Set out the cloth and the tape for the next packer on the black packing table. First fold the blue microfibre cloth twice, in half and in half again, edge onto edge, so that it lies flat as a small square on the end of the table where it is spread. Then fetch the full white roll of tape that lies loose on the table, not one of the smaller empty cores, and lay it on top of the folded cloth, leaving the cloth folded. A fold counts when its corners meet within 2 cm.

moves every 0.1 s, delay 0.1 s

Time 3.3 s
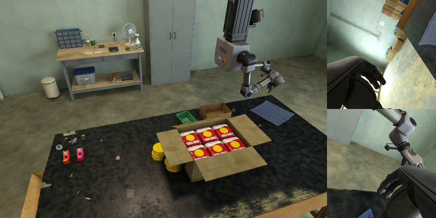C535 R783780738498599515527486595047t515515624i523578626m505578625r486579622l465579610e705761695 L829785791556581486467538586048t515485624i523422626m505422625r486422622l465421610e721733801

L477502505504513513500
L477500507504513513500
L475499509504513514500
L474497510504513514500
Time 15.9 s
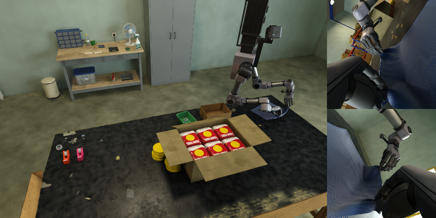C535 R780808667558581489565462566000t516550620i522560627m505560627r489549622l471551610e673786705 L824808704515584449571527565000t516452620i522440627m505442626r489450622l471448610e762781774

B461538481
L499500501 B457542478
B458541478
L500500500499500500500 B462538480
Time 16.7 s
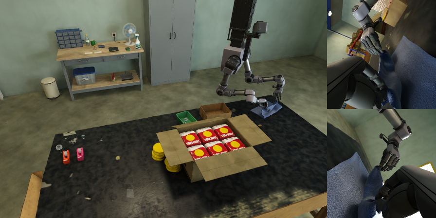C535 R760808699557581483571462559000t516549620i522560627m505560627r489549622l471551610e658786745 L807808732509584447578527557000t516452620i522440627m505442626r489450622l471448610e754782806

hold
R500500499
L500500500
hold
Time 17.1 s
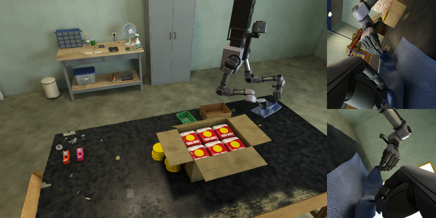C535 R760808699557581483571462559000t516549620i522559627m505560627r489549622l471551610e658786744 L808808731509584447578527557000t516452620i522440627m505442626r489450622l471448610e754782805

hold
R498502502497499498500 L497502503497500498500
R495504505494498495500 L494504507494500497500
R491507508492497492500 L490507511490500495500
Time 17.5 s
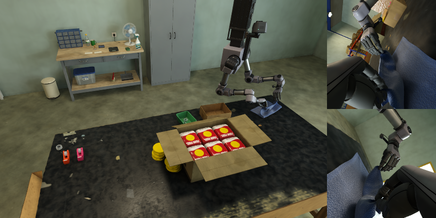C535 R760808699559579482570462561000t516550620i522560627m505560627r489549622l471551610e656785745 L807808732511583445578527556000t516452620i522440627m505442626r489450622l471448610e752783808

R490508509489497490500 L489509513487500493500
R489510509487496490500 L488511514486500492500
R489512510487496489500 L488511514486501492500
R490513508487495489500 L488512513485501492500
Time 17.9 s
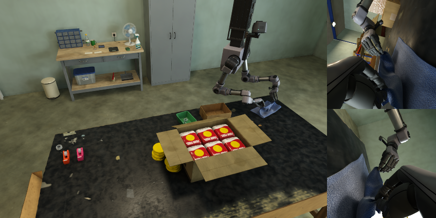C535 R756812703570566473561464571000t516550620i522560627m505560627r489549622l471551610e646783749 L803811737518570431581529551000t516452620i522440627m505442626r489450622l471448610e745785821

R491512507488496489500 L489513512486500493500
R493511506489496491500 L491512511488500494500
R494510505491497492500 L493510509490500495500
R496508503493498494500 L496508506492500496500
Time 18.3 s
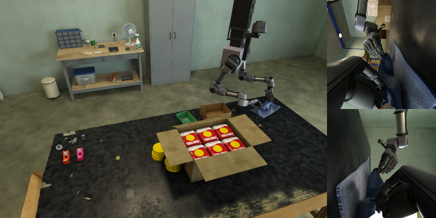C535 R753816706580550468552468579000t516550620i522560627m505560627r489549622l471551610e638781747 L799816741524554419584530545000t516452620i522440627m505442626r489450622l471448610e741786831

R497505502495498496500 L496506504494500497500
hold
R499501501
hold
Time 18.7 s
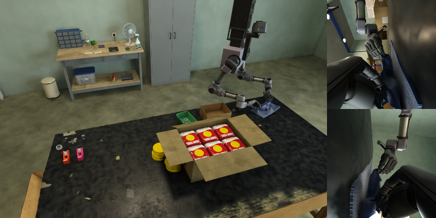C535 R752818706583544467549470582000t516550620i522560627m505560627r489549622l471551610e636781745 L797818742526547416585530543000t516452620i522440627m505442626r489450622l471448610e740785833

R500500500500500500500
L500500500
hold
hold
R501499500
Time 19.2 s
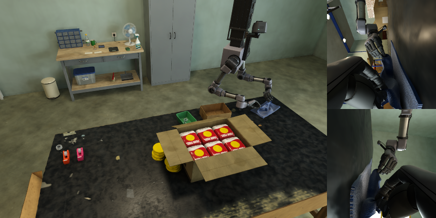C535 R752818706583544467549470582000t516550620i522560627m505560627r489549622l471551610e636781745 L797818742526547416585530543000t516452620i522440627m505442626r489450622l471448610e740785833

hold
hold
hold
R497500504 L497500504
R494500508 L494500508
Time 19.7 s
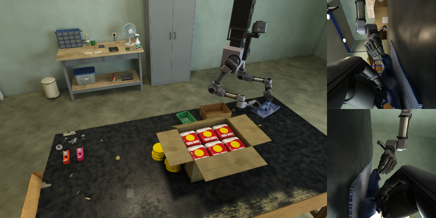C535 R752817706583544467549470582000t516550620i522560627m505560627r489549622l471551610e636781746 L797818742526547416585530543000t516452620i522440627m505442626r489450622l471448610e740785834

R491500511 L491500511
R492500510 L492500510
R494500508 L494500508
R496500506 L496500507
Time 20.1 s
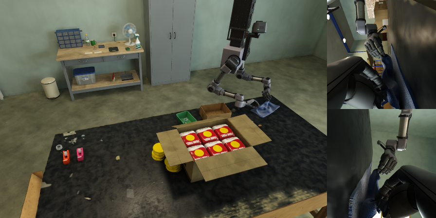C535 R749817710583544467549470582000t516550620i522560627m505560627r489549622l471551610e634779750 L794818746526547416585530543000t516452620i522440627m505442626r489450622l471448610e737785839

R498500503
hold
hold
hold
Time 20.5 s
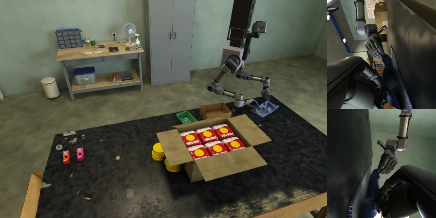C535 R748817712583544467549470582000t516550620i522560627m505560627r489549622l471551610e634778751 L793817748526547416585530543000t516452620i522440627m505442626r489450622l471448610e737785840

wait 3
Rm500484492
R499500500t503518490i498478491m500487494r500502500l500502500 L501500501t503479489i498522491m500511495r500498500l500499500
R498500499t500499500i499491496m500495497r499508500l499507500 L502500502t500499500i499509496m500503498r499492500l498492500
R496500497t499489504i500496498m500497498 L503500503t499510503i500504498m500501499l499494500
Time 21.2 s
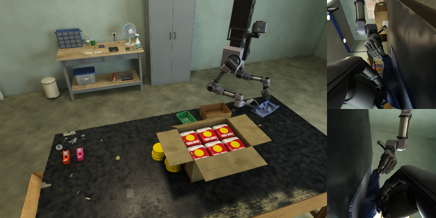C535 R748817711583544467549470582000t516549620i522560627m505560627r489552622l471553610e633778751 L794817748526547416585530543000t516453621i522439627m505441626r489448622l471447610e737784840

R496500496t499483505i500501499m500501498r499508500l498508500 L504500503t499516504i500500498m500498499r499492500l498491500
R495500497t499485504i500501499m500499498r500503500l499504500 L505500503i500502499m500501499r500497500l499497500
R495500497t500489502i500505500m500504500r500505500l499505500 L505500504t500511502i500497500m500497500r500496500l499496500
R495500497t500498500i500501500m500501500r500502500l500502500 L505501504t500503500m500498500
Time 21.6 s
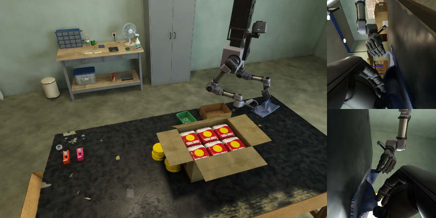C535 R745817710583544467549470582013t515531625i522560625m505560625r488560622l469561610e631778748 L796817750526547416585530543014t515469625i522440625m505440625r488440622l469439610e739784841

R495500496t500498500i500505501m500505501r500505500l499505500 L505501503t500503500i500495500m500495500r500495500l499495500
R496500497t500500499i500502500m500502500r500502500l500502500 L505499503t500499500i500498500m500498500r500498500l500499500
R495496498502500501500t500496500i500505500m500505500r500505500l499505500 L503495505502501501500t500502500i500496500m500496500r500496500l499496500
R493491500505500503500t500493500i501507500m500507500r499507500l499506500 L502491507505500503500t500505500i501494500m500494500r499494500l499494500
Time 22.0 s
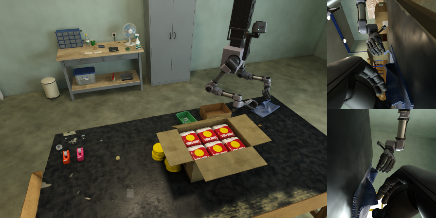C535 R744817709583545467549470582017t515531624i522563625m505563625r488563622l468564610e628777745 L798817751525548416585530543018t515470625i522437625m505437625r488436622l468436610e741783843

R491486501508500506500t500490500i501510500m500510500r499510500l498509500 L501485509508500506500t500509500i501491500m500491500r499491500l498492500
R489481503510500508500t500489500i501511500m500511500r499511500l498510500 L500481510510500507500t500511500i501489500m500489500r499489500l498490500
R490478504510500508500t500490500i501509500m500509500r499509500l498509500 L500479511511500508500t500510500i501490500m500490500r499490500l498491500
R493479503510501508500t500500501i500499500m500499500r500499500l500500499 L499478509510499509500
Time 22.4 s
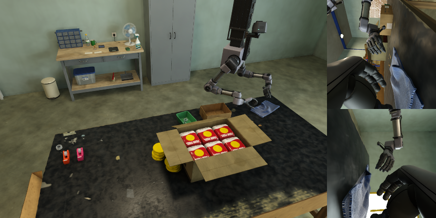C535 R739809710577559475552464577044t515518624i523576625m505576625r487577622l466577610e624775747 L797809756519563425581532548044t515482625i523423625m505423625r487423622l466423610e744781848

R505482495509503508500t500499500i500499500m500499500r500499500l500500499 L500474507509497511500
R517484486508505509500i500501500m500501500r500500499l500501500 L502470506509495513500
R524489479508506510500i500503500m500503500r500503500 L503468505509493514500
R525493478508506510500r500502500 L503468505508492514500
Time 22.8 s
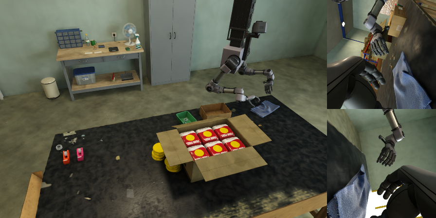C535 R744804705568570478561463570043t515518624i523576625m505576625r487576621l466577609e635780747 L798799759513574434572538557047t515484625i523422625m505422625r486421622l465422610e749777853

R526496477507506510500 L503469506508492514500
R526497478507506510500 L504470507508493514500
R526497477507506510500 L504469507509492514500
R525498477507506510500 L504469506509492514500
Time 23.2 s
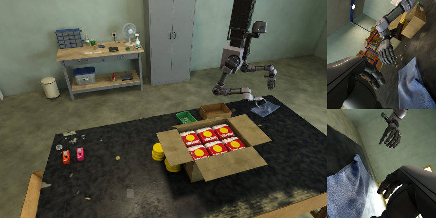C535 R754803696555581481572465560044t515518624i523577625m505577625r487577622l466578610e653786740 L799786762504584445556543570048t515484625i523422625m505422625r486421622l465422610e757771859

R525498477506507510500 L503470506508492514500
R526498477506507510500 L504470507508493514500
R526499478507506510500 L504470508508493514500
R525500477507506510500 L504470507508492515500
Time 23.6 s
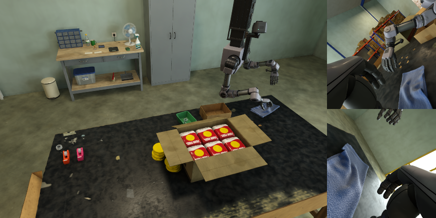C535 R765803686541590485582471550044t515518624i523577625m505577625r487577622l466578610e670788731 L800773765492589456539544581048t515484625i523422625m505422625r486421622l465422610e765763864

R526500477507506510500 L504470507509492515500
R525500477506506510500 L504471507509493514500
R526499476506506510500 L504470507508493514500
R526500476507506510500 L504470508508492514500
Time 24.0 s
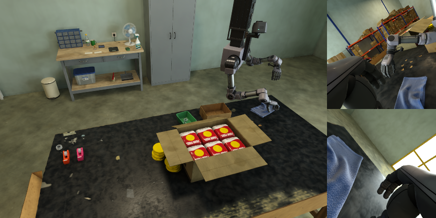C535 R775803677526596492590479540044t515518624i523577625m505577625r487577622l466578610e685785719 L801760769477591466521539590048t515484625i523422625m505422625r486421622l465422610e774754867

R525500477507506509500 L504471508508492514500
R525501477507506510500 L504471508509492515500
R526501477506506510500 L505471508509492515500
R525500477506506509500 L505472508508493514500
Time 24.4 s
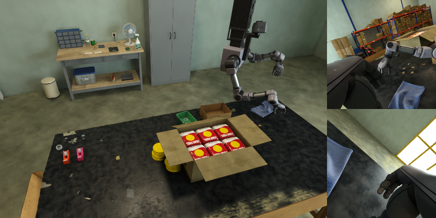C535 R785804667511599500595490530044t515518624i523577625m505577625r487577622l466578610e700779708 L802748773462588474502529596048t515484625i523422625m505422625r486421622l465422610e780745869

R520500481505505507500 L503477506507494511500
R514501486504504505500 L502483504505496508500
R508501493502502503500 L501491503503498504500
hold
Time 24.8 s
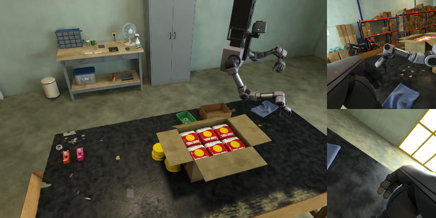C535 R792804661503600506597496524044t515518624i523577625m505577625r487577622l466578610e708773701 L803740775453585478493522597048t515484625i523422625m505422625r486421622l465422610e783741868

hold
hold
hold
hold
R498501503500499500500t500504500i500497500m500497500r500496500l501497500 L502509493500501499500t500495500i500503500m500504500r500504500l500502500
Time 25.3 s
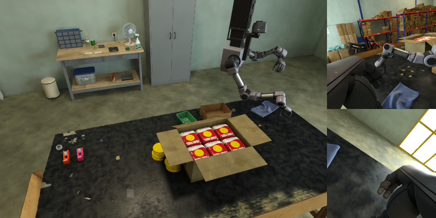C535 R792804661503600506597496524044t515518624i523577625m505577625r487577622l466578610e708773701 L803740775453585478493522597048t515484625i523422625m505422625r486421622l465422610e783741869

R496502506500498500500t500507500i499493500m500493500r501493500l501494500 L505518485500503497500t500492500i499507500m500507500r501507500l501505500
R493503509501497500500t500510500i499490500m500490500r501490500l502491500 L508529475501505494500t500489500i499510500m500510500r501510500l502508500
R492503512501496500500t500511500i499489500m500489500r501489500l502490500 L511536469502506492500t500489500i499511500m500511500r501511500l502510500
R491504514501495501500t500510500i499489500m500489500r501490500l502490500 L511541466502506492500t500489500i499511500m500511500r501511500l502510500
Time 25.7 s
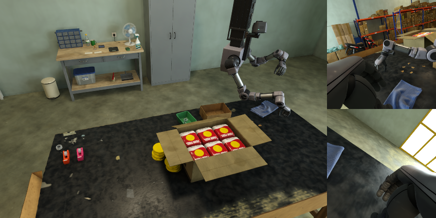C535 R789805665503600507596496528024t515527624i522567625m505567625r487567622l467569610e706774703 L806751766458589481500521598027t515474625i522432625m505432625r487431622l467430610e782759847

R491504514501494501500t501509498i500495499m500497499r500495500 L511542465502507492500t500497499i500501500m500501500r500505500
R490505514501495501500t500499500i500499500m500499500r500499500l500498500 L512541466502507491500t501484495i499508498m500504499r500505500l501506500
R490505514501495500500t500499500i500498500m500498500r500498500l500498500 L512541465502507491500t500499500i500502500m500503500l501503500
R491504515502495500500t500504499i500497500m500498500 L511542466502506491500t500500501i500503500m500505500l501503500
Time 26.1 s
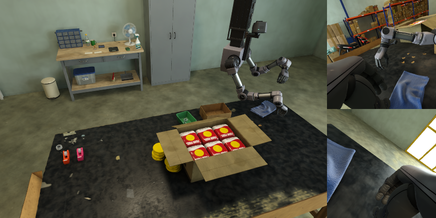C535 R785807671501600508594496535015t515532624i522562625m505562625r488561622l469563610e703777707 L812769752466593487512518598008t516461622i522440624m505438625r488439622l469438610e775771818

R491504515502495501500t502522492i499488496m500494498 L511542466502507491500t500503501m500501500
R491504514501495501500t500501500i500499500m500499500 L511541467502507490500t502484494i499509497m500505498
R491505514501495501500t500503499i500498499m500498499 L512541466502507490500t500500501i500500501m500501500
R491504514502495500500t500503499i500497499m500498499 L512541467502506491500t500499500i500500501m500501500
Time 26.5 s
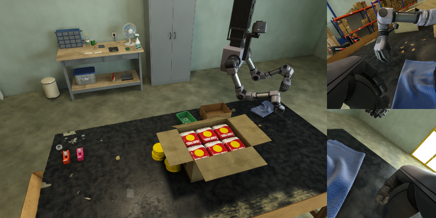C535 R781808677499600510591497542002t516540622i521557624m505559624r488559622l469561610e701779710 L816787738476597493524513596000t516457621i521444624m505442624r488440622l469440610e769772797

R491504514502495500500t500496501i500501500m500501500 L513542467502506491500t500493497i500504498m500503499
R491504514501495501500t501505499i500498500m500499500 L512542467502506490500t499505501i500499500m500499500
R491504514501495501500t502512495i499493498m500497499 L512541468502506490500i500498501
R493504512501496500500t501513495i499493498 L510533474501505492500
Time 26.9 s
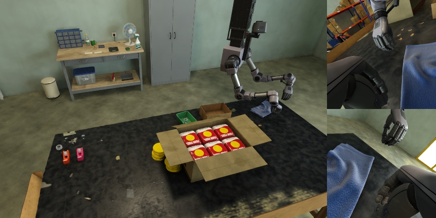C535 R777810683498599511587496548000t516544621i521554624m505557624r488559622l469561610e699780714 L822804724487599497534507594005t515462623i521441625m505442624r488440622l469440610e768766783

R495502508501497500500t499490504i500505502m500503502 L508524482500504494500t500504501m500499501
Rm500504502 L505513490500502496500
R499500501t500490503
Ri500502500 L501500500
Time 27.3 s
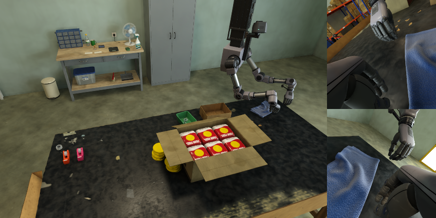C535 R776811685498599512586496551008t515536624i521559626m505559625r488559622l469561610e698781715 L824810719492600498538505593010t515466624i522440626m505441625r488440622l469440610e770763779

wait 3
L501500500
hold
hold
L501500500
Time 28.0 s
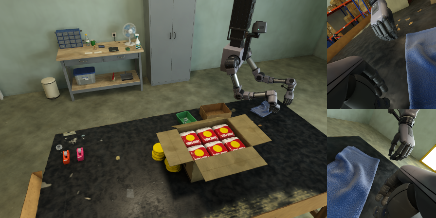C535 R776811685498599512586496551009t515535624i522559625m505559625r488559622l469561610e698781715 L824811719493600498537505593010t515466624i522440626m505441625r488440622l469440610e770763779

hold
hold
B497500500
B486502501
R499501501 B471505502
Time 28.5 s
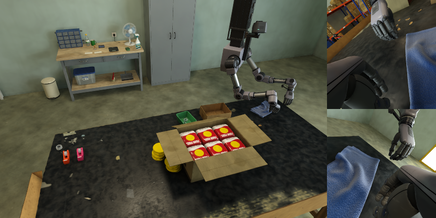C535 R775810686498599512586496551009t515535624i522559625m505559625r488559622l469561610e696781716 L824810719493600498537505593010t515466624i522440626m505441625r488440622l469440610e768763780

B456507503
B446509504
B442509504
L500500500 B442510504
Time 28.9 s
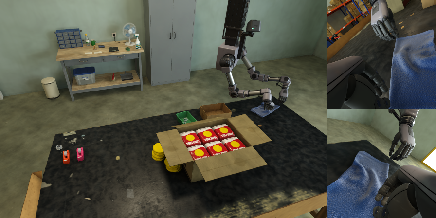C535 R762811699497599512586496552010t515535624i522559625m505559625r488559622l469561610e681781731 L810811733493600498537505593010t515466624i522440626m505441625r488440622l469440610e752763795

B448509503
B456507503
B470505502
B486502501
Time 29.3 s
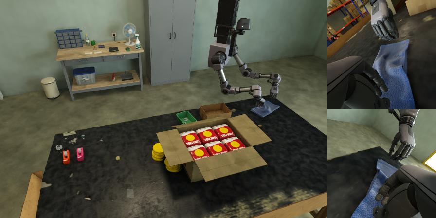C535 R746811715497599512585496552010t515535624i522559625m505559625r488559622l469561610e667781744 L794811749492600498536505593010t515466624i522440626m505441625r488440622l469440610e738763809

hold
hold
hold
hold
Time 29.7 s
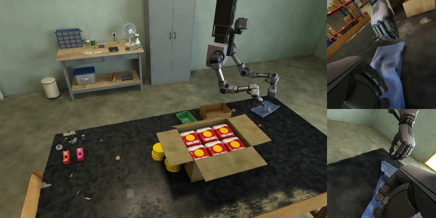C535 R745811716498599512585496552010t515535624i522559625m505559625r488559622l469561610e667781744 L793811750493600498536505593010t515466624i522440626m505441625r488440622l469440610e737763809

R500500500
hold
hold
R500508500 L500508501
R501517500 L500517501
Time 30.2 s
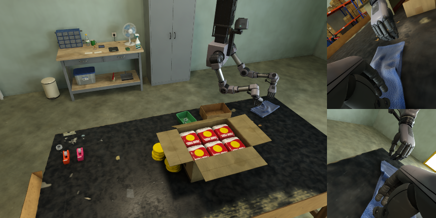C535 R745812716497599512585496552010t515535624i522559625m505559625r488559622l469561610e666781744 L793812750493600498536505593010t515466624i522440626m505441625r488440622l469440610e737763809

R500523501 L500523502
R501524501500499500500 L501524502
R501521500 L501521502
R501515500 L501515501
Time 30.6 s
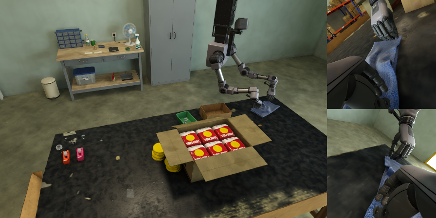C535 R746821716497599512585496553010t515535624i522559625m505559625r488559622l469561610e666781744 L793821751492600498536505593010t515466624i522440626m505441625r488440622l469440610e738762810

R500508500 L500508501
hold
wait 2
L500501499
R501501500 L500502499501500499500
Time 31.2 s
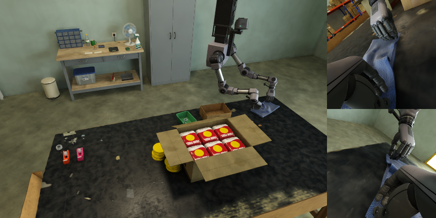C535 R746823716497599512585496553009t515535624i522559625m505559625r488559622l469561610e665781744 L793823751493600498536505593010t515466624i522440626m505441625r488440622l469440610e739762810

R501502500 L500502499
L500502499
R500502500 L500502500
R500502500
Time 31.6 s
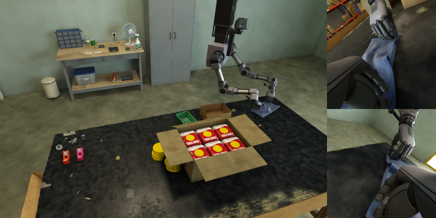C535 R746824716497599512585496553009t515535624i522559625m505559625r488559622l469561610e665781744 L793824751493600499536503593010t515466624i522440626m505441625r488440622l469440610e739762809

R499502500 L500502500
R498502500 L501502501
R496502499t499499501 L502501502
R495502498 L503501504
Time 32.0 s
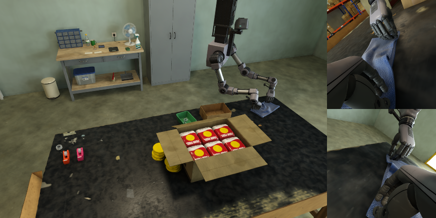C535 R746824716497599512585496553009t515535624i522560625m505559625r488559622l469561610e665782744 L793824751493600499536504593010t515466624i522440626m505441625r488440622l469440610e739762809

R493502497m500500501 L503501505
R492502497 L504501505
R491502497 L503502505i500501499
R492503498t500497501 L503502505t500501501
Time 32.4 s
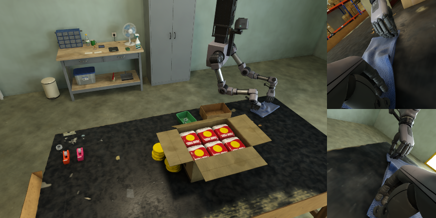C535 R743824715498599512585495553009t515536624i522560625m505561626r488560622l469561610e662782743 L795825752493600499536504593010t515465624i522440626m505440626r488440622l469440610e740761810

R492503498m500498499r500500499 L503502505i500501499
R493502498t500496501 L503501505
Rm500497499 Li500501500m500502499
Rt500495500 L500502502t499502500
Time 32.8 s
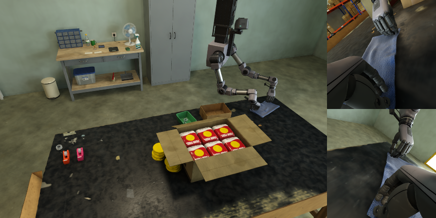C535 R741824714498599512585495553009t515536625i522560625m505561626r488560621l469561610e661783742 L796825754494600498536504593009t515465625i522441625m505439626r488440622l469440610e741761811

Rm500497499r500500501 Lt499502500
R497502500 Lt499503500m500502499
hold
Lm500503499
